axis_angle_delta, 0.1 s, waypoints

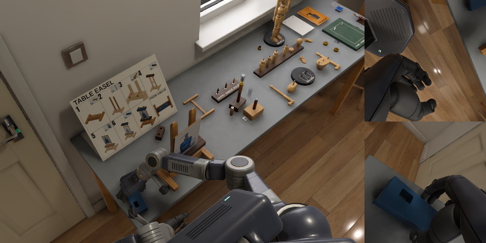R 537 116 26, 17 3 -98, -18 98 0, 58, tips 15 10 124, 23 84 126, 6 83 125, -10 40 66, -21 39 59. L 317 -16 182, 44 -81 -38, 19 -33 92, 24, tips 15 -27 124, 21 -66 125, 4 -66 125, -12 -67 122, -27 -69 109. Base. Camera -69 124 1268, 57 -20 -80, -34 -94 0

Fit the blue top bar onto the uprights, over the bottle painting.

right position: 0.0 0.0 -0.4; rotation: 0.20 -0.58 -0.79 0.5; gripper: 5.3; thumb: 0.0 0.4 0.0; index: 0.0 -0.3 0.0; middle: 0.0 -0.4 0.0; ring: 0.0 0.0 0.1; little: 0.0 0.0 0.0
left position: 0.0 0.1 0.1; gripper: 2.5; thumb: 0.0 0.0 0.0; index: -0.1 -0.1 0.0; ring: 0.0 0.0 0.0; little: 0.0 0.0 0.0
base: 0.0 0.0 0.0
